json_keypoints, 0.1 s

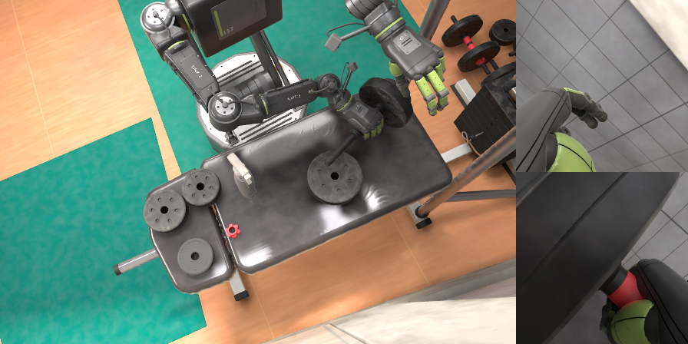R 555 197 83, 33 16 -93, 82 43 37, 0, tips 11 60 113, 21 40 69, 5 38 68, -9 33 66, -18 30 63. L 663 150 512, 53 14 -84, -84 -6 -54, 69, tips 15 -5 124, 23 -89 125, 7 -89 125, -10 -40 66, -21 -39 60. Base. Camera 892 -251 1268, -32 6 -95, 47 88 -10
{"right": {"points": [515.1, 178.1, 194.8, 546.7, 192.7, 79.6, 563.1, 201.4, 86.9], "thumb": [10.8, 59.7, 112.6], "index": [21.1, 39.9, 68.8], "middle": [5.4, 38.4, 68.3], "ring": [-8.9, 32.5, 66.2], "little": [-17.9, 29.7, 62.9]}, "left": {"points": [599.4, 133.1, 612.7, 625.9, 147.4, 488.3, 700.4, 152.6, 536.6], "thumb": [15.0, -4.9, 124.1], "index": [23.5, -88.6, 125.3], "middle": [6.5, -88.8, 125.5], "ring": [-9.6, -40.4, 65.7], "little": [-21.4, -38.7, 60.0]}, "base": [0.0, 0.0, 0.000]}

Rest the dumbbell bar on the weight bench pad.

{"right": {"points": [507.6, 187.6, 171.8, 542.0, 197.7, 56.9, 558.8, 205.6, 64.3], "thumb": [11.6, 87.1, 91.8], "index": [22.1, 40.4, 60.0], "middle": [6.5, 39.5, 59.6], "ring": [-9.3, 33.3, 62.1], "little": [-15.1, 31.7, 57.5]}, "left": {"points": [598.9, 132.8, 612.4, 625.4, 147.5, 488.1, 699.9, 152.6, 536.4], "thumb": [14.9, -4.8, 124.1], "index": [23.5, -88.9, 125.4], "ring": [-9.6, -40.4, 64.9], "little": [-21.2, -38.6, 60.0]}, "base": [0.1, 0.0, 0.000]}
